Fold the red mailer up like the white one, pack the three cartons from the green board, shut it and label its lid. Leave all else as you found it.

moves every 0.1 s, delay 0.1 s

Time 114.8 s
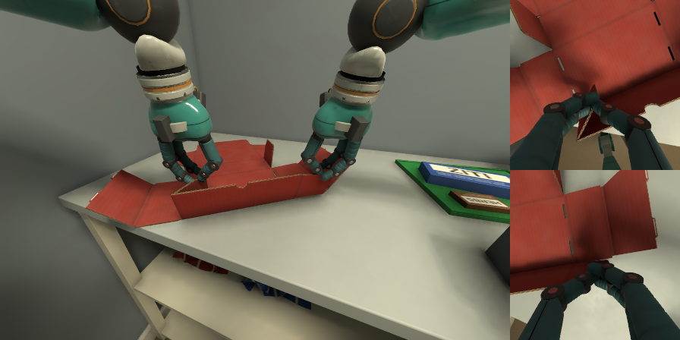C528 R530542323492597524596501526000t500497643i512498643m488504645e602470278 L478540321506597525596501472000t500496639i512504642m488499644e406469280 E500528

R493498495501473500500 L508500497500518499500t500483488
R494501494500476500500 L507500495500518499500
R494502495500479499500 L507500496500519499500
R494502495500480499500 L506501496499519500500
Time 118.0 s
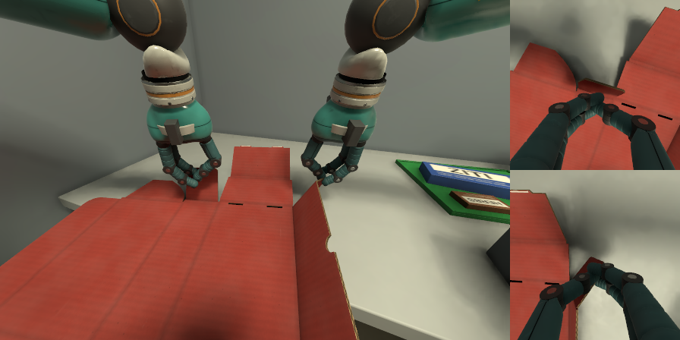C528 R535542323501597526600500496000t500498642i512497643m488504646e602470278 L473540321497597526599500512000t500504639i512504643m488496646e406470280 E500528

L500500500500500500500m500501500
Lt500513504i500486506m500499501
Rt500519489i500487493m500481490 Lt500516504i500477506m500490501
Rt500507497i500495498m500493497 Lt500523504i500475505m500483500
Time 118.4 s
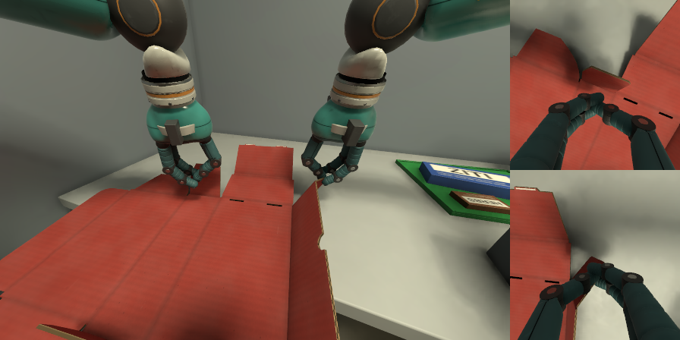C528 R535542323501597526600500495000t500498642i512497643m488504646e602470278 L473540321497597526599500512000t500508640i512500645m488496647e407470280 E500528

Rt500499500i500501500m500501500 Lt500515502i500480501m500484500
Rt500498500i500502500m500502500 Lt500508502
Rt500498499i500502499m500503499 Lt500501501i500494499
Rt500497499i500503499m500503499 Li500499499
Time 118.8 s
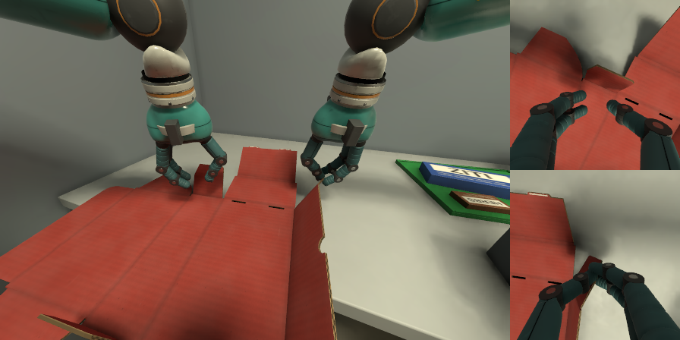C528 R535542323501597526600500495000t500495643i512500644m488507647e602470278 L473540321497597526599500512031t500526644i512477648m488480647e407470280 E500528

Rt500487501i500516502m500514499 Lt500498501
Rt500486502i500519503m500517500 Li500501500
Rt500487503i500517504m500512501 Lt500498501i500501500
Ri500510502m500505501
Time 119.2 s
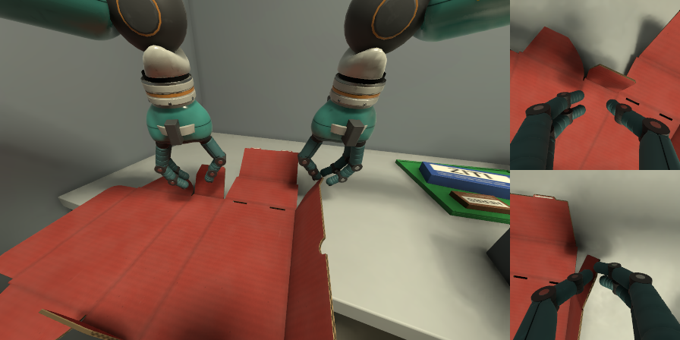C528 R535542323501597526600500495016t500483644i512513645m488520646e602470278 L473540321497597526599500512030t500525645i512477647m488479647e407470280 E500528

Rt500496501i500505501
R500497499m500499500 L500497499i500501500
R500492498 L500492498t500499500i500502499
R500484496i500501500 L500484497
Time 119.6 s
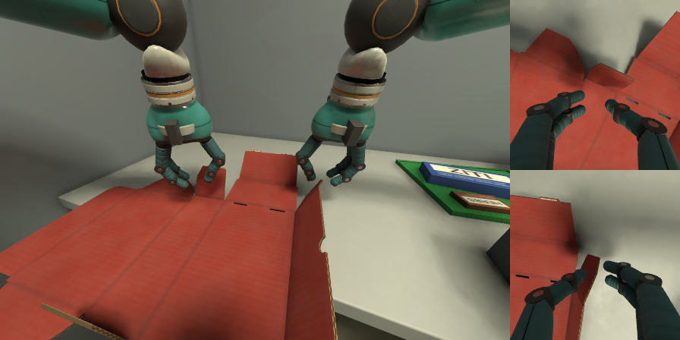C528 R535541323501597526600500495026t500478645i512520646m488522647e602469278 L473540321497597526599500512028t500523645i512477647m488479647e406469280 E500528

R500480496499500500500 L501480497
R500482508497499500500 L501482508497501500500
R499487523494498500500 L500487523494502500500
R499494535492498500500 L500493535492503499500
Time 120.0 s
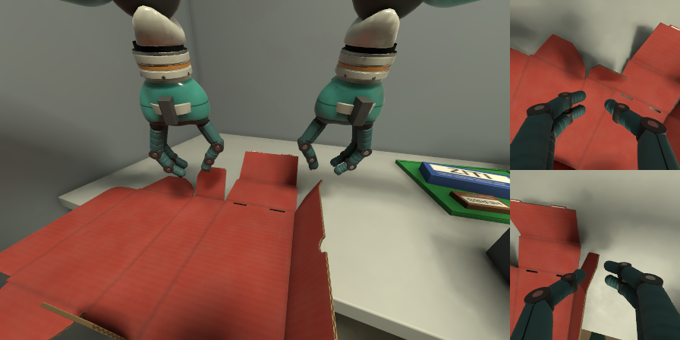C528 R535533325501597523600500496026t500478645i512521647m488522647e600466279 L473532323497597523599500511026t500522645i512479646m488479647e408466281 E500528

R498498541491498500500 L499498541491503499500
R498500543491497499500 L499500543491503499500
R499500542492497499500 L499499542492503499500
R500500537493497500500 L499499537493502500500
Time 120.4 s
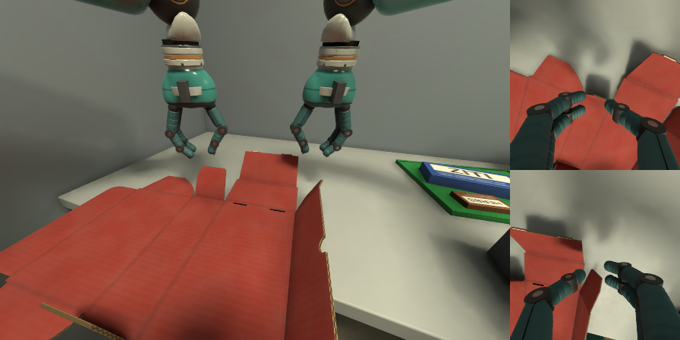C528 R534532339500599511600500500026t500478645i512521647m488522647e590467284 L473531337499599511600500507026t500522645i512479646m488479647e416467284 E500528

R500500532494498500500 L499500531495502500500
R501501527495499500500 L499500528496502500500
R500500517497499500500 L498499518497501500500
hold
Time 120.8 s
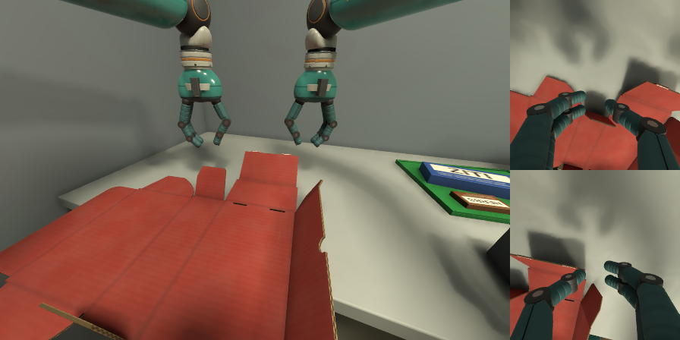C528 R533532354499600500600501503026t500478645i512521647m488522647e569469289 L473531352500600500600500503026t500522645i512479646m488479647e436469288 E500528

R501500501 L499500501
hold
R500501499t500503500i500497500m500497500 L499501499t500497500i500503500m500504500
R495501490502499502500t500505500i500495500m500495500 L498501492503498498500t500496500i500505500m500506500
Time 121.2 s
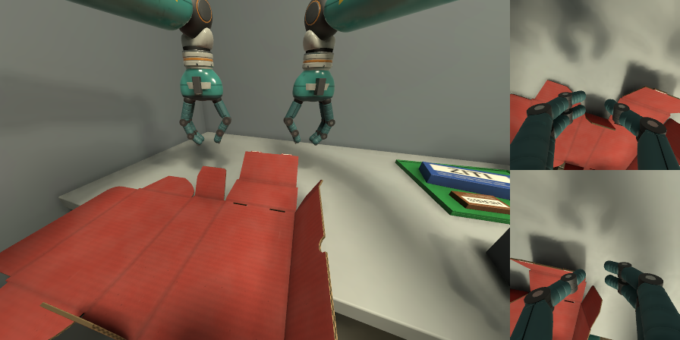C528 R533532355500600500600500504026t500478645i512521647m488522647e569469289 L473531353500600500600500503026t500522645i512479646m488479647e436469288 E500528

R488500479504498505500 L497501482505496496500t500496500
R484499472505497506500t500505500i500495500m500495500 L496500476506495496500t500496500i500505500m500506499
R483498471505497506500t500505500i500495500m500495500 L496499475506495496500t500496500i500505500m500506499
R484500472505497507500t500505500i500495500m500495500 L496501475505495495500t500496500i500505500m500506500
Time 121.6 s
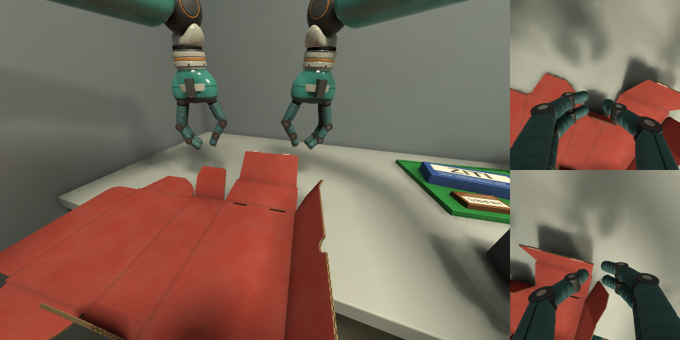C528 R529532347494600505600505507017t500483645i512516647m488517647e580469287 L472531347504600507600496508017t500518645i512484646m488485647e422469286 E500528

R484500472504496507500t500505500i500495500m500495500 L496501476505496495500t500496500i500505500
R483500472504496507500t500505500i500495500m500495500 L496501475506496496500t500496500i500505500m500504500
R483499472505497506500t500505500i500495500m500495500 L497499475506495496500t500496500i500505500m500505500e472495486
R484500472504497506500t500505500i500495500m500495500 L497500475505495495500t500496500i500505500m500505500e474495486
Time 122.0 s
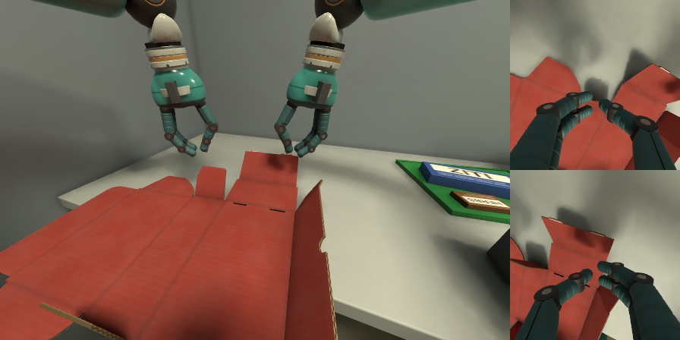C528 R521532334483598513598515513004t500489645i512510647m488511647e593470283 L470531335510598518598487515005t500513645i512490647m488491647e404467278 E500528

R484500472504496507500t500505500i500495500m500495500e514500494 L496500476505496495500t500496500i500505500m500505500
R484500472505496507500t500502499i500498499m500498499 L496501476506496496500t500496500i500504500m500503500
R484500472505497506500t500512494i500490496m500490496 L497500476506495496500t500496500
R484502472504497506500t500522486i500482490m500482490 L496502475506495495500t500498499i500502499m500503499
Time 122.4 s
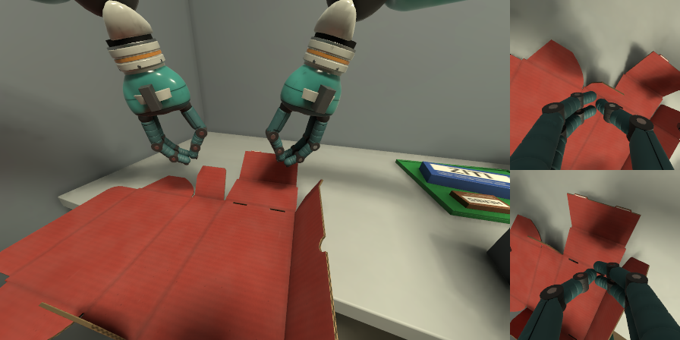C528 R514532321473595519595523519000t500494645i512506646m488506646e598470280 L468531325515595528596479520000t500508645i512495647m488496647e394466272 E500528

R485505474504496506500t500530479i500475486m500475486 L496505475506495495500t500489494i500510495m500510495
R488512481503497505500t500523485i500481489m500481490 L497513479505496496500t500478487i500519490m500518490
R493521488t500516491i500486493m500487493 L498521487503498498500t500474483i500522488m500521487
R497526495t500507496i500493497m500494497 L499526494t500481489i500515492m500515492
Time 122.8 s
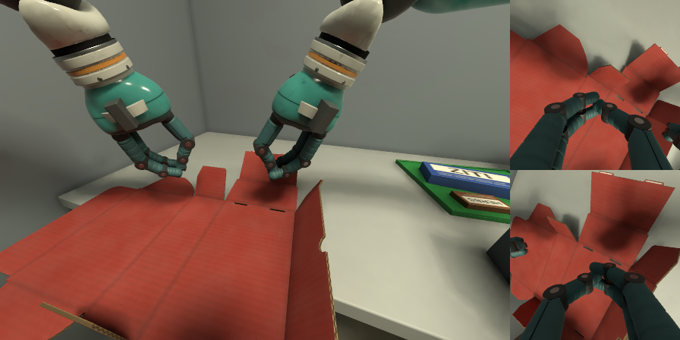C528 R508536312466591522593529525000t500502641i512500644m488500644e600475279 L467534315519591537593471525000t500503643i512499645m488499645e388470267 E500528

R499527499t500501499i500498500m500499500 L500527498t500488494i500510495m500510495
R501527500501500500500t500496501i500503501m500503501 L500527500t500495497i500504498m500504498
R501525500t500495501i500503501m500503501 L500525500t500502500i500499500m500499500
R500518500i500503501m500503501 L500519500t500503501i500498501m500498501
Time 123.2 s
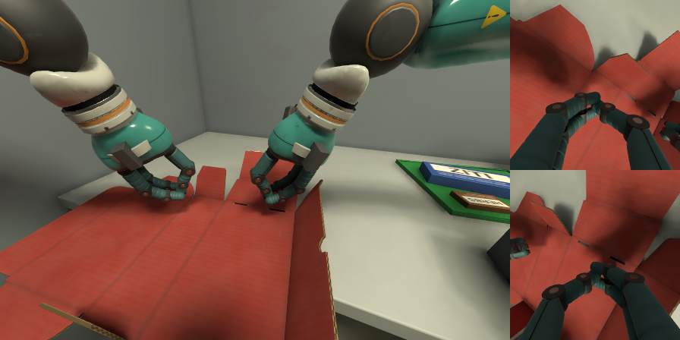C528 R508547311465591523592529525000t500499642i512502646m488503645e599482278 L467546315519591537592471525000t500504643i512499645m488499645e388477267 E500528

R500511500 L500512500
R500508500m500503501 L500508500
R500508500t500497501i500503501 L500508500t500501500
R500508501t500496501 L500508500e501501501
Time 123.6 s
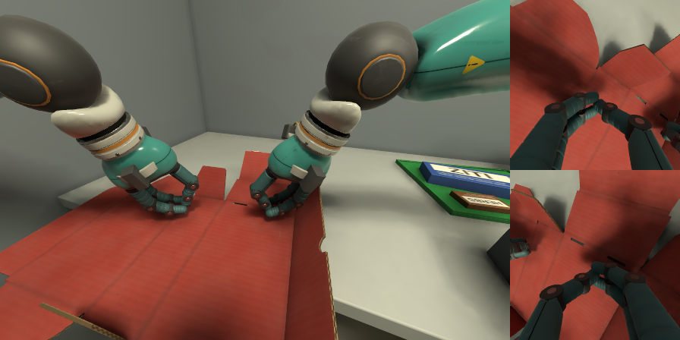C528 R507552311465591523592529525000t500498642i512503646m488503645e599485278 L467551315519591537592471525000t500506644i512497646m488497646e389480267 E500528

R500508500 L500508500
R500508500i500503501m500503501 L500507500
R500508500 L500507500
R500505500i500503501 L499506500
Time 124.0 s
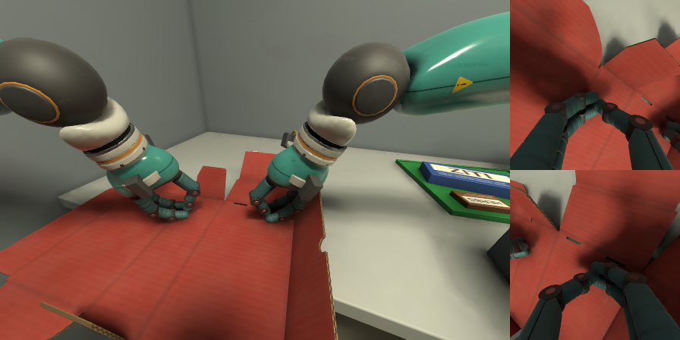C528 R508556311465591523592529525000t500496642i512504646m488504645e598487278 L467554315519591537592471524000t500506644i512497646m488498646e389481267 E500528

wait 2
Rm500504502
Li500501500
R500504500i500499500 L502504501
R501505502t500498501 L503505502
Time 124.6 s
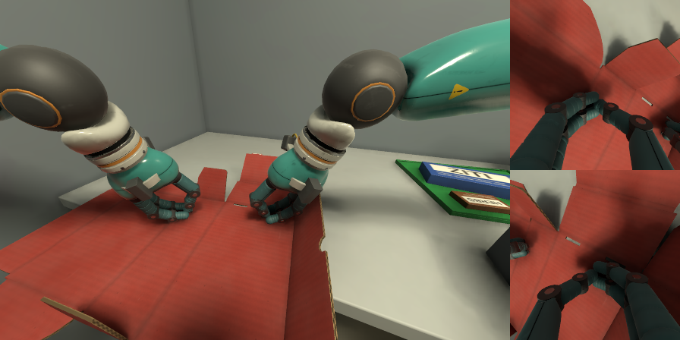C528 R508556311465591523592529525000t500495642i512506646m488503644e599487278 L467555315519591537592471524000t500507644i512497646m488500644e389481267 E500528

R503505504e501498500 L504505506
R504504507500501500500 L505505510
R507503511501502500500i500499499 L507505514501501500500
R509503513501503500500 L509504518501502501500
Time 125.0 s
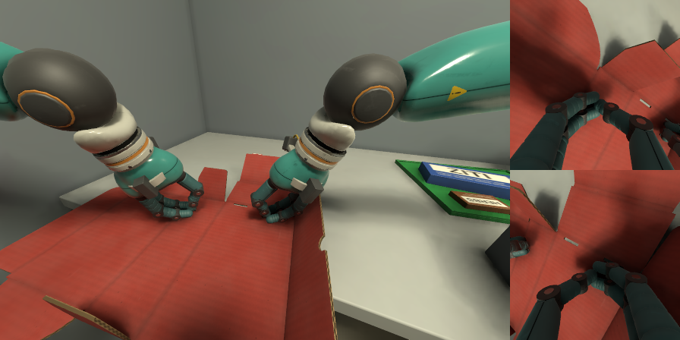C528 R509557313465591523592529524000t500494643i512505647m488500643e599486278 L469555318519591537592470524000t500508644i512498646m488501643e392482269 E500528

R511503514501503500500t500499500i500499499m500507503 L510504521501502501500m500495503
R512503515501503500500i500499500m500508504 L511504522501502501500
R512503515501503500500t500499500 L511504521502502500500
R512503514501503499500i500499500 L511504521502502500500t500500499
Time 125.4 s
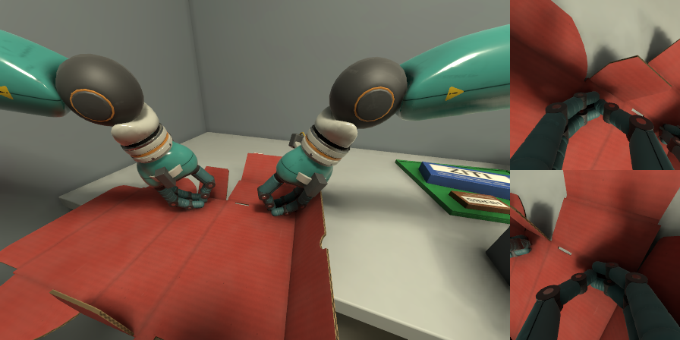C528 R512557318465590526593530521000t500494642i512504646m488500643e601486277 L473555325520591537593471520000t500508644i512498646m488501643e397483273 E500528

R512503514501504499500t500499501 L511504521501502501500
R512503513501504500500 L511504522501503501500
R512503512501504500500t500498501m500509504 L512504521501503501500m500494503
R512503510501504499500t500498500 L512504520501504501500
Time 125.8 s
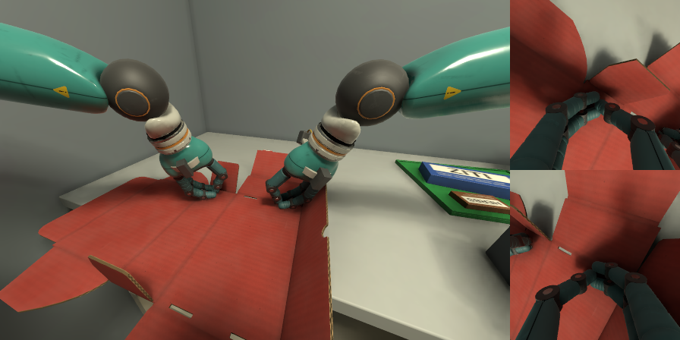C528 R516557323466590528594530517000t500493643i512504646m488500643e602486276 L478555334522590538594470516000t500509643i512498646m488501643e403483277 E500528

R512503509501505499500i500499500 L513504520501504500500
R512503509501505500500 L513504520501504500500
R511503510500505500500 L513504520501504501500
R511503509500505499500 L513503519501503501500
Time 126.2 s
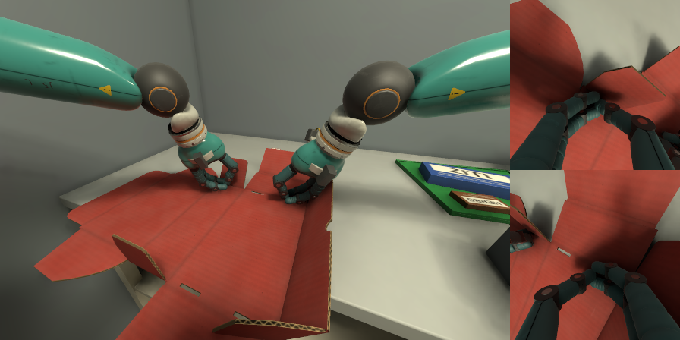C528 R521557327468589532595530511000t500492642i512503646m488500643e604486275 L483555342524590537595470510000t500508643i512498646m488501643e411484280 E500528

R511503508501505499500 L513503519501504500500t500500501
R511503507501505500500 L514504519501504500500
R511503506500505500500 L515504518501505500500
R511503505500506499500 L516504517501505500500
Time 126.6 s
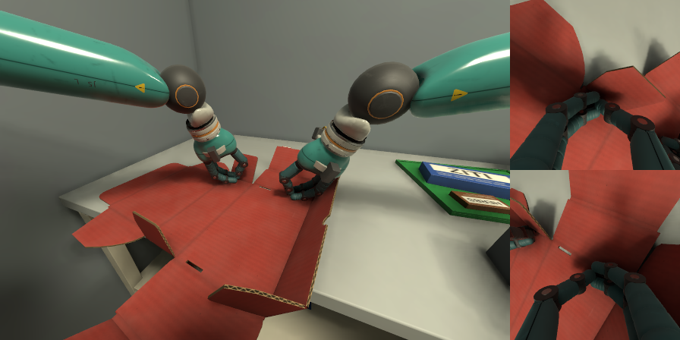C528 R524557330470589535595530505000t500492642i512503646m488500643e605486274 L489555349526589536595470504000t500508644i512498646m488501643e419485283 E500528

R510503504501506499500 L516504517501505501500
R509503504501506500500 L517503517501505501500t500500499
R510503504500506500500 L517503517502506500500m500494503
R510503503500506500500 L517504516502506500500
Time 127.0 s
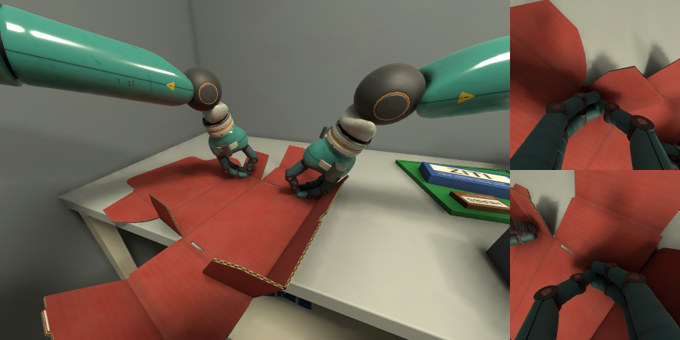C528 R528557332474589538595530497000t500492642i512503646m488500643e607486273 L496555356529589535596471497000t500508644i512498646m488500643e428487285 E500528

R509503503500506499500 L515504514501505500500
R507503502500505499500 L513503512500504500500
R506503502500504499500 L512503511501503500500
R506503502500504500500 L511503510501503500500
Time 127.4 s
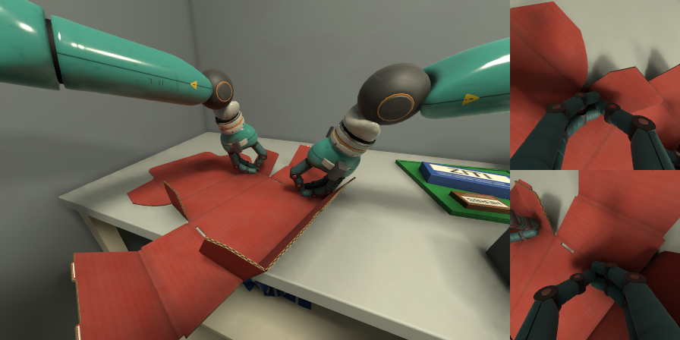C528 R531557333476589540595530490000t500492642i512503646m488501643e607486273 L501555361531589534595470490000t500509643i512498646m488500643e435488286 E500528

L507503506
hold
R502503500 L501503501
Rt500500501 Lm500495503
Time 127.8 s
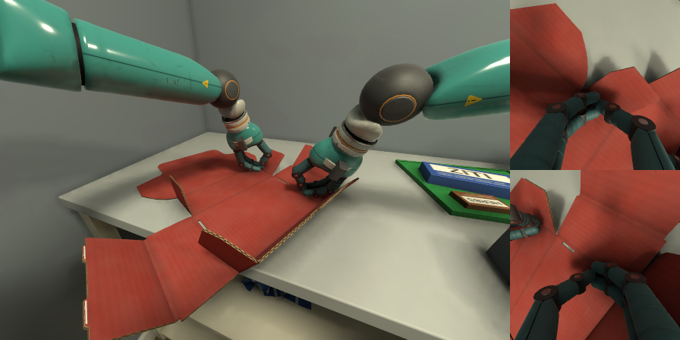C528 R532557333477588541595530487000t500492642i512503646m488501643e608486272 L504555363532589533595470487000t500509643i512498646m488500643e440488286 E500528

hold
L499499499
L497494498
Rm500508504 L494489496
L493486493500498498500t500496498i500503498m500502499
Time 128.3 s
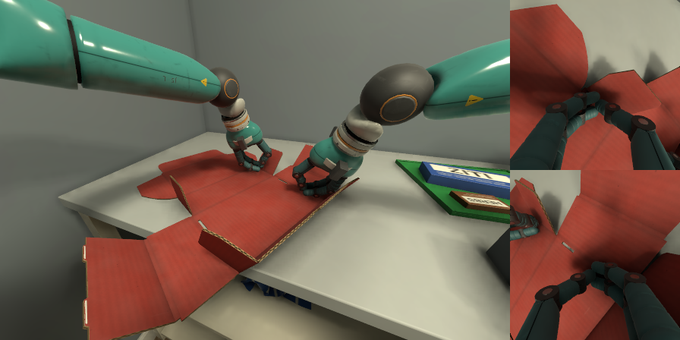C528 R532557333477588541594530487000t500492643i512503646m488501643e608486272 L503553362532589534595470487000t500509643i512498646m488496646e437486286 E500528

L489483488498493494500t500484492i500513493m500513494
L484481482496489490500t500474483i500521487m500522487
L481479480496487488500t500478487i500518490m500518490e454489492
Rm500507503 L481478479496486487500t500486492i500512493m500511494
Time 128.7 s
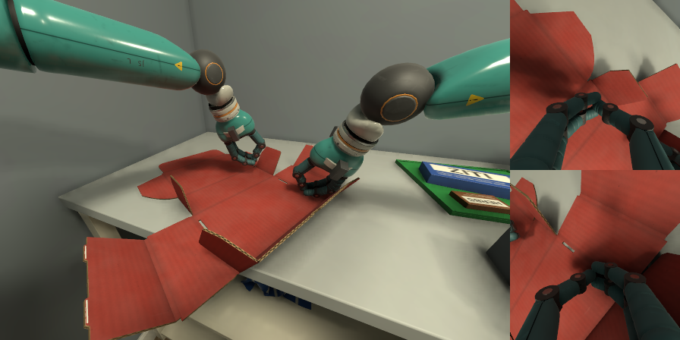C528 R532557333477588541595530487000t500492643i512503646m488501643e608486272 L498545356537586535592461499000t500502640i512502644m488501644e420482284 E500528

L481478478496486488500t500494497i500506497m500505498
L480480478496487489500t500500499i500501500m500501500
L477485476497490491500t500506503i500496502m500496502
L473489473498493493500t500506503m500496502
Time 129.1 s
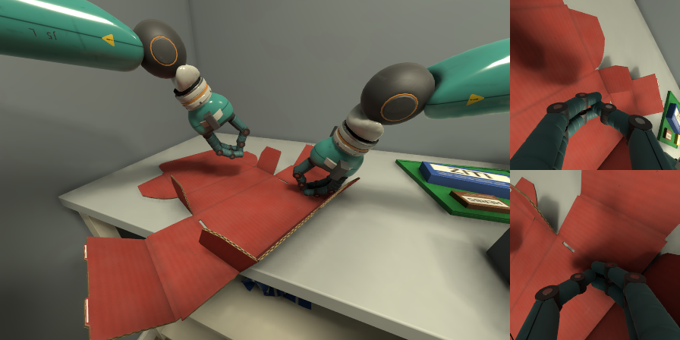C528 R532556333477588541595530487000t500492643i512503646m488501643e608486272 L490536348543581539583447517000t500503641i512501645m488500644e407479279 E500528

L469494471499496496500t500505502i500497501
L467498470i500497501
Rt500501500 L467499471499500500500
L466499470t500498499i500502499m500503499
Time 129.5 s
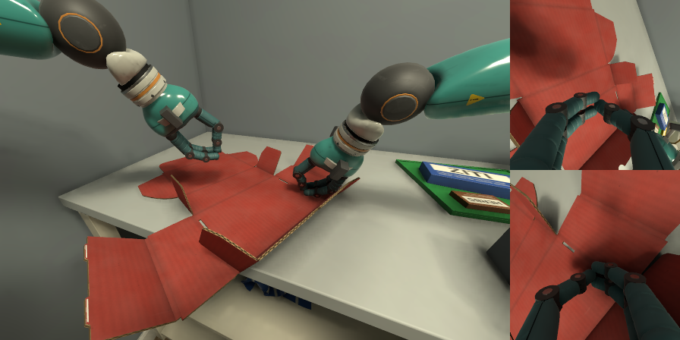C528 R532556333477588541595530487000t500492643i512503646m488501643e608486272 L475533334545579542578442523000t500509643i512498646m488496646e387476266 E500528

Rm500506503 L466500470t500484491i500512493m500513493
L467500471t500473483i500521487m500522487
L470506474i500520487m500520487
Ri500499499 L474514478t500484490i500514492m500514492
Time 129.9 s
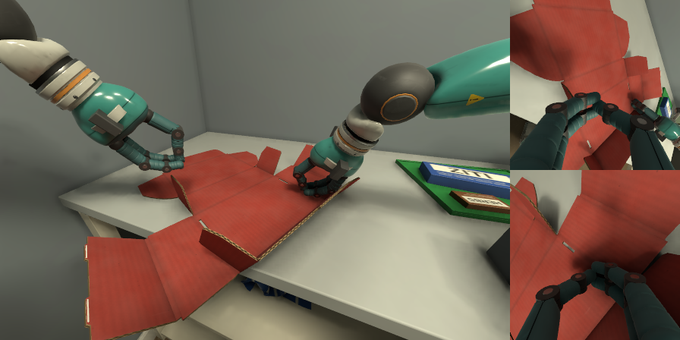C528 R532556333477588541595530487000t500493643i512503646m488502643e608486272 L461532321545579541578443524000t500502640i512501644m488501644e375471252 E500528

L485523486t500492495i500508496m500508496
L495529495t500498499i500503499m500503499e500510498
L501532501t500504501i500498501m500498501e504515505
L502531503t500507503i500495502m500495502e505517506
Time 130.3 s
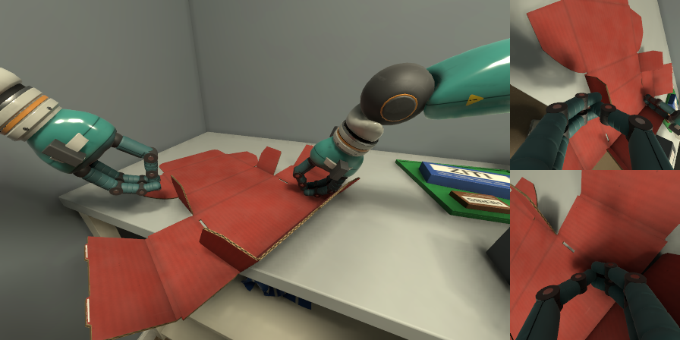C528 R532557333478588541595530487000t500493643i512503646m488502643e608486272 L456543316545579541578443524000t500503640i512500644m488500644e373475249 E500528

L505525503i500496502
L508514507
L508507510t500504502
L507503511t500497499i500503499m500502499
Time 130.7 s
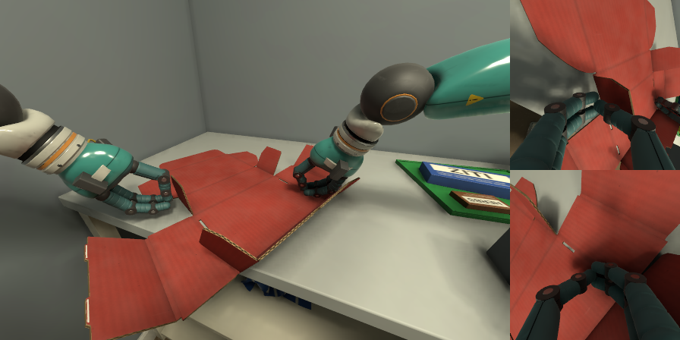C528 R532557333478588541595530487000t500493643i512503646m488502643e608486272 L458551318546579541578443524000t500508642i512497646m488497646e375480251 E500528

L504501512500501500500t500484492i500513493m500513494
L501501513500502500500t500473483i500522487m500522487
L500500517500503500500t500475484i500520487
L500500520500503500500t500484490i500514492m500515492
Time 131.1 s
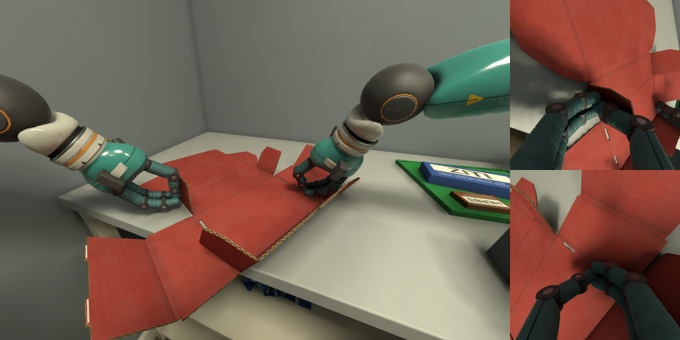C528 R532557333478588541595530487000t500493643i512503646m488502643e608486272 L459552324546579540579443522000t500501640i512501644m488501644e379481256 E500528

L499500523500503500500t500492495i500508496m500509496
L500500525500504500500t500498499i500503499m500503499
L500500526500504500500t500504501i500498501m500498501
Rm500505503 L501501526501504500500t500507503i500495502m500495502
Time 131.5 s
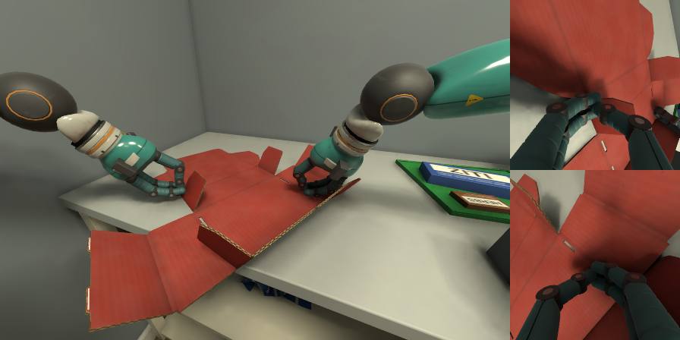C528 R532557334478588541595530487000t500493643i512503646m488502643e608486272 L459552333549579537580443518000t500502640i512500645m488500645e383483261 E500528

L502501526501504500500
L503501525500504501500
L504500525500504501500t500505502
L505500525500504500500t500503501
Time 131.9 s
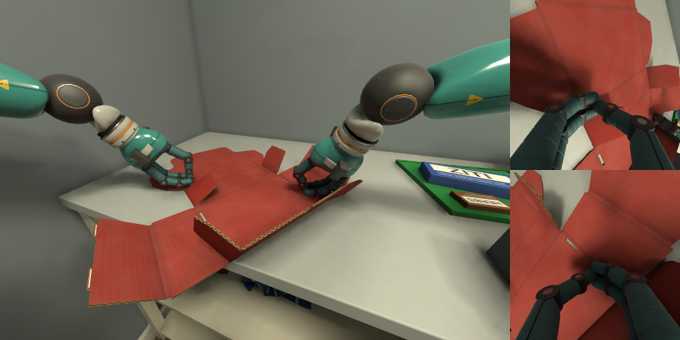C528 R532557334478588541595530487000t500493643i512503646m488501643e608486272 L460552344551579534581443513000t500507642i512496646m488496646e390486267 E500528

L506500524500503500500t500491495i500508496m500508496
Rt500501500 L507500522501503500500t500484492i500513494m500513494
L507500522501503500500t500484493i500513494m500513494
L507500521500503500500t500506504i500496502m500495502
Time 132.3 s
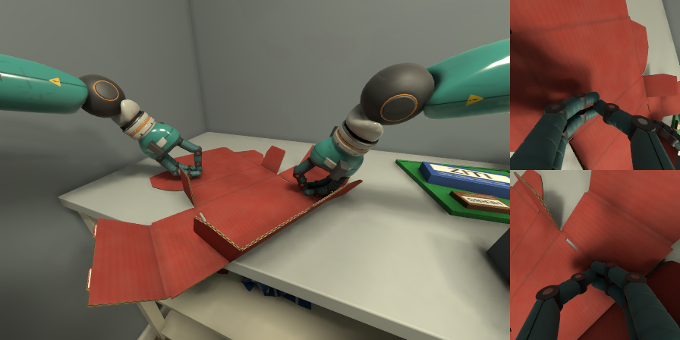C528 R532557334478588541595530487000t500493643i512503646m488501643e608486272 L463552354553579531581442508000t500504641i512499645m488499645e399489273 E500528

L507500518500503500500t500507504
L506500514500503501500t500505503i500495502m500495502
L505501512500502501500
L505500511t500499501i500499501m500499501
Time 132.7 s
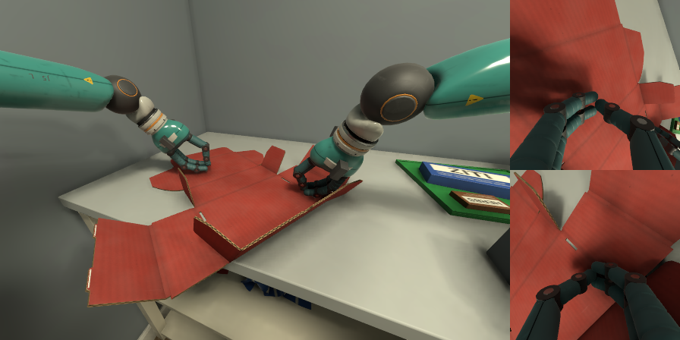C528 R532556334478588541595530487000t500493643i512503646m488501643e608486272 L466552361554579528582443504000t500509645i512495647m488495647e408491277 E500528

L503500507500501500500m500501500
Lt500498501i500501500
Lt500497498i500505498m500505498
Lt500485491i500514493m500514493
